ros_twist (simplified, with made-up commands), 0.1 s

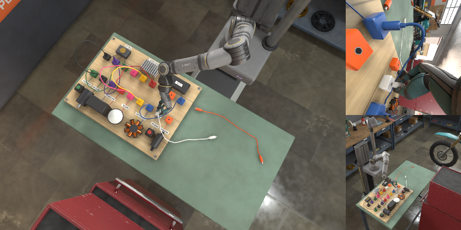R 575 -131 48, 66 -24 -71, 41 91 7, 0, tips 12 31 103, 14 50 106, 6 38 53. Base. Camera 787 74 1159, -20 -12 -97, -53 85 0

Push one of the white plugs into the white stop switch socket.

twist: {linear: {x: 0.004, y: 0.000, z: -0.003}, angular: {x: 0.00, y: 0.00, z: -0.72}}
gripper: {position: 0.000}
thumb: {thumb_x: 0.000, thumb_y: 0.000, thumb_z: 0.000}
index: {index_x: 0.000, index_y: 0.000, index_z: 0.000}
middle: {middle_x: 0.000, middle_y: 0.000, middle_z: 0.000}
cmd_vel: {linear: {x: 0.000, y: 0.000}, angular: {z: 0.00}}
